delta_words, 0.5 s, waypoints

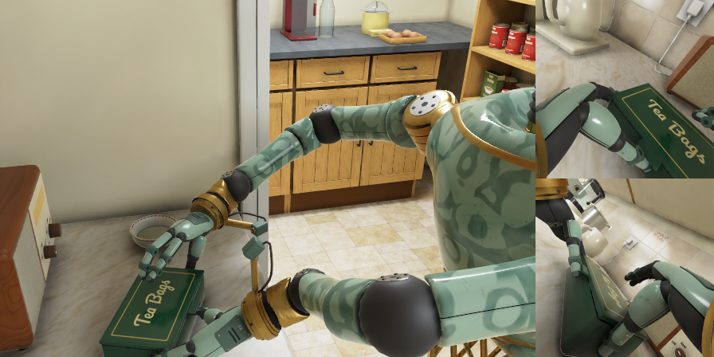R -147 486 627, -36 76 -54, -40 -65 -65, 81, tips 6 -18 100, 18 89 104, 3 90 105. L -123 509 535, -71 44 54, 50 -21 84, 81, tips 7 10 103, 19 -94 102, 5 -95 104. Camera 1469, 0 45 89, 100 0 0

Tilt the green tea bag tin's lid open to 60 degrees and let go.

R left 1 down 2 near 5 tipnear 1 close 2t518522507i500500500 L left 5 up 6 away 5 tipaway 7 ccw 2 tipright 5 close 3t510502500i498514504m498513502
